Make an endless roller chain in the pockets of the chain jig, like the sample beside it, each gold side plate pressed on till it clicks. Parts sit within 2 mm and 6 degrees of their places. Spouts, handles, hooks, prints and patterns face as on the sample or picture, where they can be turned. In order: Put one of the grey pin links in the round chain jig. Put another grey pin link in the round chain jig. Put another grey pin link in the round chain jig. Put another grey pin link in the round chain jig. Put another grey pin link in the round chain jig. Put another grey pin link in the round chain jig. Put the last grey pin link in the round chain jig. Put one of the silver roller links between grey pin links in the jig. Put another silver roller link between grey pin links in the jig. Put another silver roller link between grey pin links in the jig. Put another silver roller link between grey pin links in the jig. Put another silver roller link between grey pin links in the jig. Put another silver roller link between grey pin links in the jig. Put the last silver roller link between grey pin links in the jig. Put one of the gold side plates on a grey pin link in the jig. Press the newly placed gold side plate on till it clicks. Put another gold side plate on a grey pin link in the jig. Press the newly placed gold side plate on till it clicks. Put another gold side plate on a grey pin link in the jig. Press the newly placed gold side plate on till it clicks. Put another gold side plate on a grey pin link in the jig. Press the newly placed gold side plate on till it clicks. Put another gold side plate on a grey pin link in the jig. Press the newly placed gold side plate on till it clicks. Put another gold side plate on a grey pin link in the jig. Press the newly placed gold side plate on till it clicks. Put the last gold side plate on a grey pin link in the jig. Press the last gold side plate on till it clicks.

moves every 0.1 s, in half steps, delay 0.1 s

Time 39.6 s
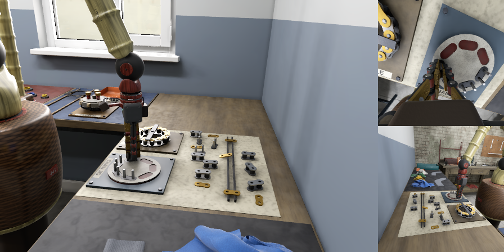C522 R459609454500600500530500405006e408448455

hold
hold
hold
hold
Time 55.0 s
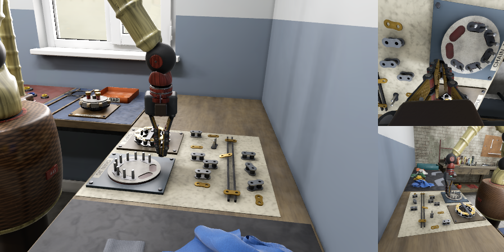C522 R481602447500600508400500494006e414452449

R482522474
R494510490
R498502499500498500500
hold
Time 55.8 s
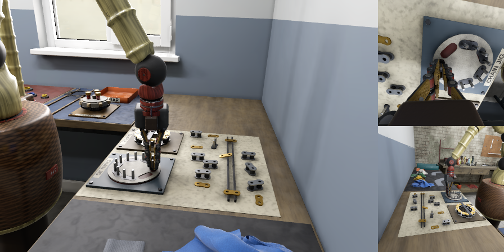C522 R476607440499600508400500492006e415454445

R500508500
R497506501
R496500498
R495500496
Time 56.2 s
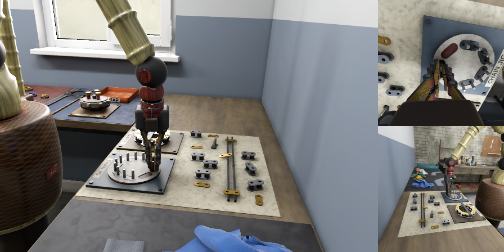C522 R476608440499600508400500492006e416455445

R498500495
R499498497494500499500
R498498499489500499500
R497498501487500498500
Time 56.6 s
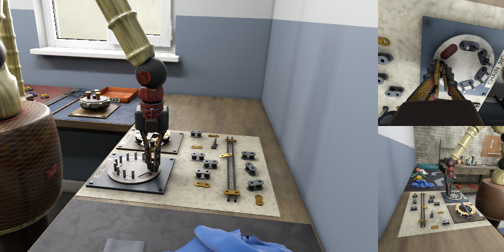C522 R476609440499600507400499492006e416455445

R497498501490500498500
hold
R498498499
hold
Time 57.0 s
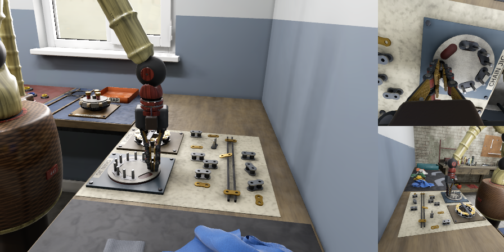C522 R476609440500600499400500491006e416454448

hold
R498498499498500499512
hold
hold
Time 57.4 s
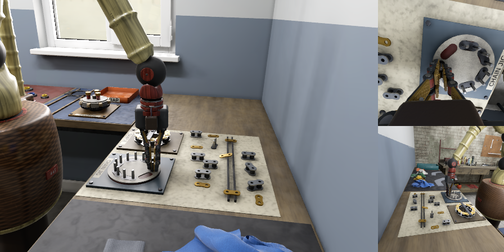C522 R476609440500600500400500491006e416454448

hold
hold
hold
hold
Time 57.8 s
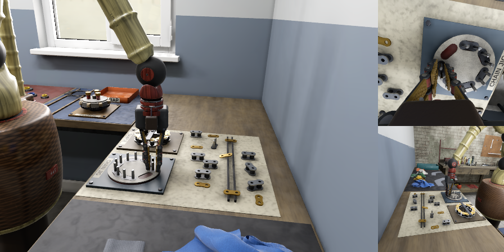C522 R476609440500600499400500491018e416454448

hold
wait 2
R498490499
R498478499
R498458499
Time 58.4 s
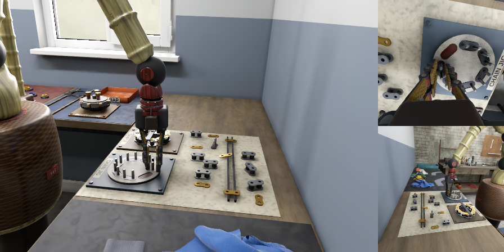C522 R476609440500600499400500491018e416454449

R498440499
R503436504500502500500
R511444510502506501500
R530466530502510501500
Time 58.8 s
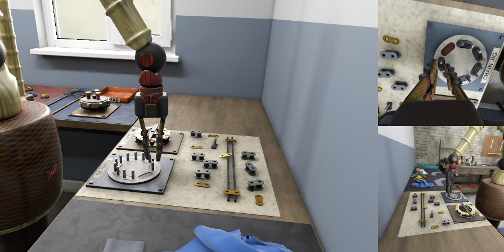C522 R476599441501600499400501492018e410448450

R554484550500514500500
R576496573500516500500
R587498587500516500500
R593498595502516501500
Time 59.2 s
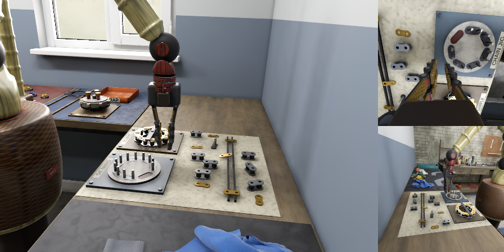C522 R487595450500600499400500501018e414450454

R595496594503516499500
R595500594503516499500
R593506593501516498500
R591518589501518498500
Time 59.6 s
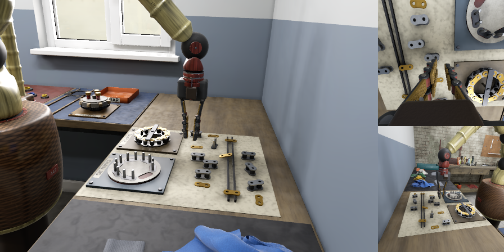C522 R507595470499600499401499513018e426459463

R581528580502518496500
R562532560502514496500
R541528539502512496500
R520518518
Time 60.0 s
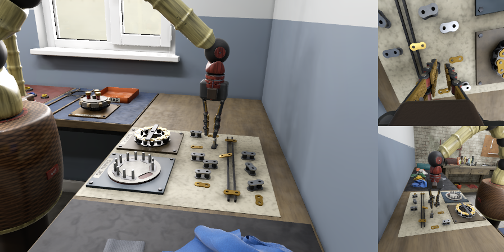C522 R524601487499600499403499524018e438472472

R506508505
hold
hold
hold
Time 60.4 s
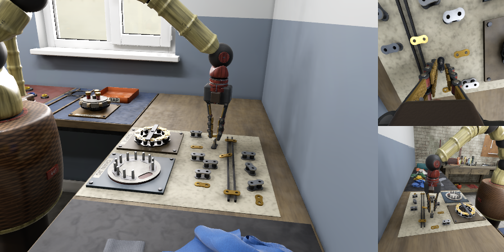C522 R527604489500600499404500527018e440476474

hold
R496504498
R496512498
R496526498
R498532499
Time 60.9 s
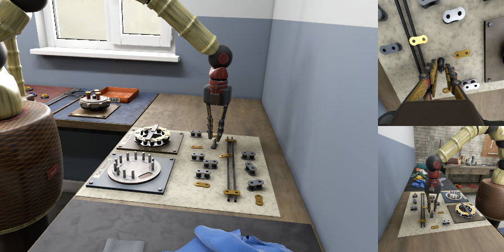C522 R527605489500600500404500527018e441477474

R498530499
R498518499
R498506499
hold
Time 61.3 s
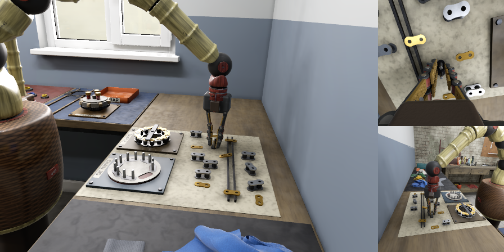C522 R527612490500600500404500527018e443480474

hold
R496496498500502500482
hold
hold
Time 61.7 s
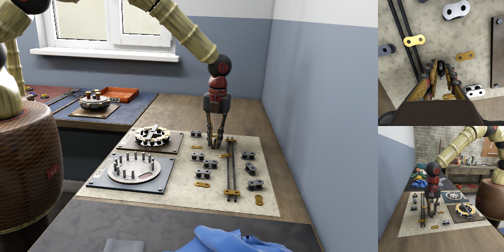C522 R527612490500600500404500528018e443480474

hold
hold
hold
hold
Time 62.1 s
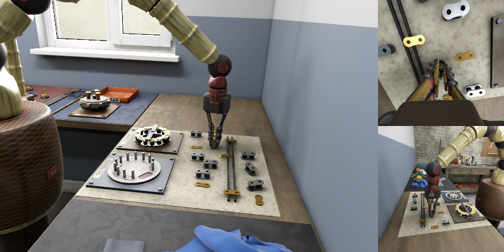C522 R527612490500600499404500528007e443480474

hold
hold
hold
R498488499
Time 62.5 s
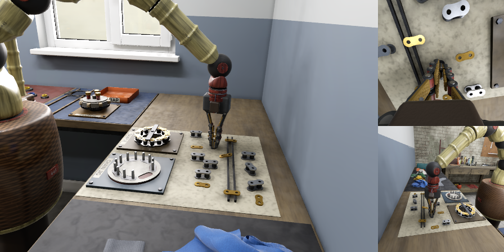C522 R527612490500600499404500528006e443480474

R497478496
R494456493502502501500
R485438484502506501500
R467432467503512499500
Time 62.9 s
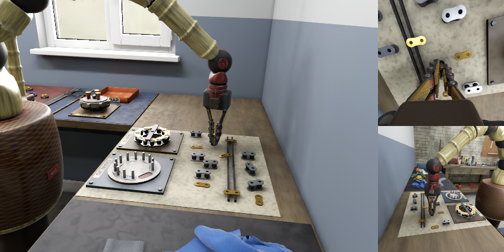C522 R527607489500600500404500529006e441478473

R448442447503516499500
R428464424503520499500
R417482408502520501500
R409494402502520501500
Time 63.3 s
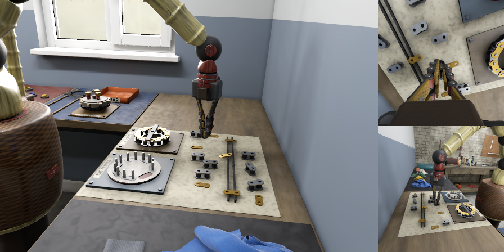C522 R515597477502600502408501540006e432465467

R409496402504522500500
R409498402503522499500
R407498401503520499500
R409496402502520501500
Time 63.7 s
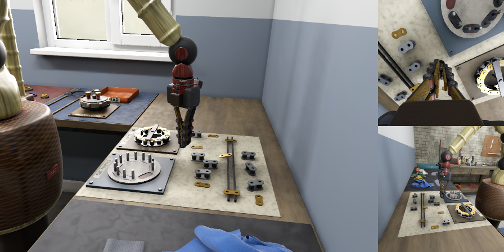C522 R497597457503600504416500554006e421455456

R409496402502522501500
R414498406502522501500
R419500413501520498500
R439504433501518498500
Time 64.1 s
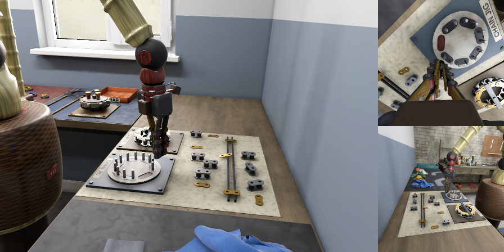C522 R478597437505600506425499566006e409449447

R459510456500514500500
R480522477499508502500
R493532492499504502500
R498536499
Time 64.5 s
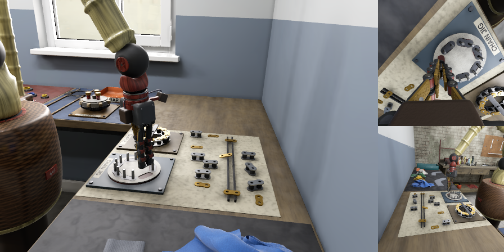C522 R471601429506600506431499572006e405448442

R498530499
R498518499
R498508499
hold
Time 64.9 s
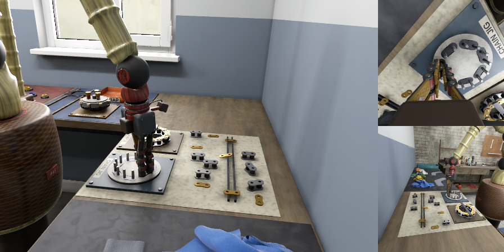C522 R471607429506600506431499573006e409451441

R497498501
hold
hold
R498502499
R500508500498500499500
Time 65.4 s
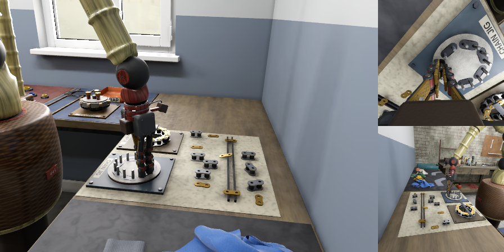C522 R471607429506600506431499573006e410452441

R497506501
R497502501
R496502500
R495502497
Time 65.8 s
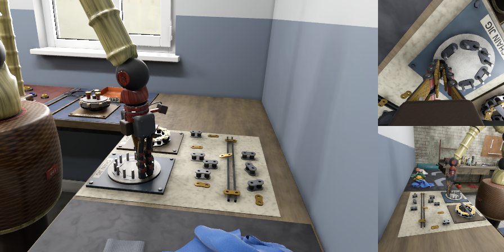C522 R471608429506600505431501573006e410452441

R495502497498500504500
R496504500494500508500
R497504501490500511500
R500502500492500507500
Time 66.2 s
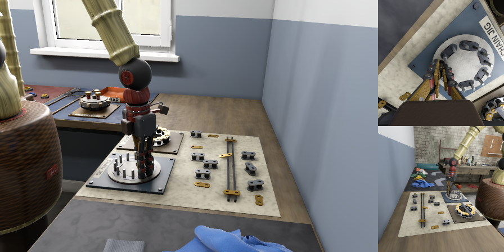C522 R471609429503600502431500572006e411452441

R500498500496500505500
hold
hold
R496498498500502500512
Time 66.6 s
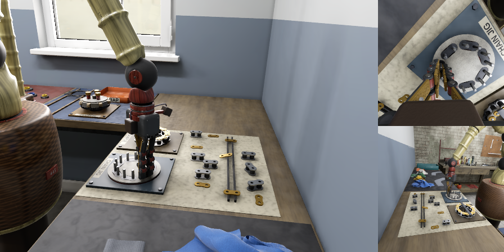C522 R471609429500600500431500572006e413453443

hold
hold
R498498499
hold
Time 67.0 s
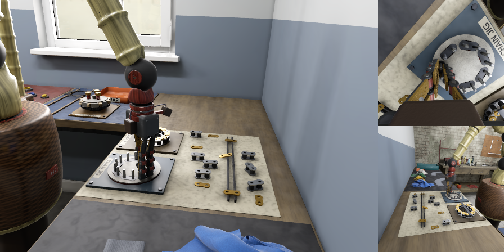C522 R471609429499600500432500573013e413453443

hold
hold
hold
R498490499
R498480499
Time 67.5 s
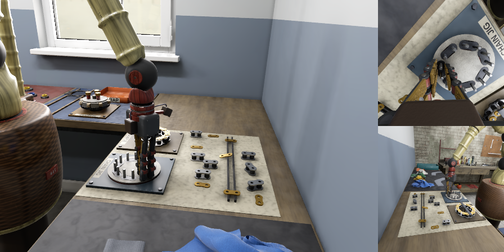C522 R471609429499600499432500573018e413453443

R498458499
R498440499501498498500
R504434500501494498500
R514444502500488500516
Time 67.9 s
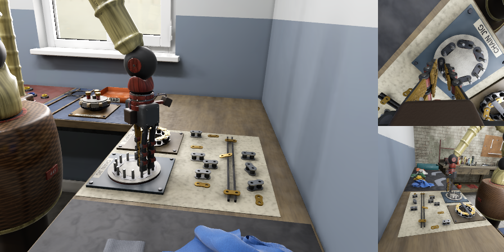C522 R471600429500600500431500572018e409449444

R542464509499474502500
R573484514499464502500
R601496521500456500500
R619498525501454498500
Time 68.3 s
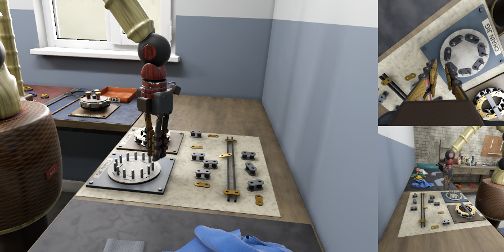C522 R482594431500600499418500557022e410448445

R624496528501454498500
R626496528501456498500
R629496527501456498500
R629498527501454498500
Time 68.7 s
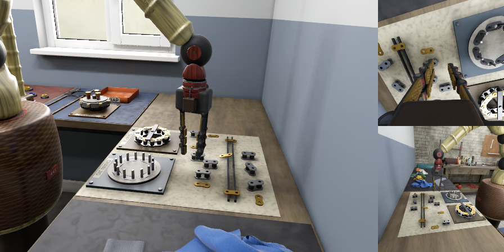C522 R509594437499600499404500528034e425458447

R628504525501454498500
R627512527501454498500
R621526524501454498500
R611536523502456496500
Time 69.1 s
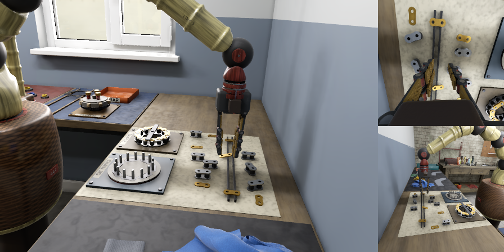C522 R536596443499600500400499495034e441475450

R583540517502460496500
R555534510500468496500
R527520504500480496500
R509508500
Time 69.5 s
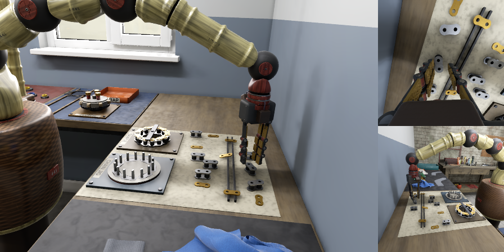C522 R552605446499600500405499469034e453495451

R499500497501498498500
hold
R496498498
hold
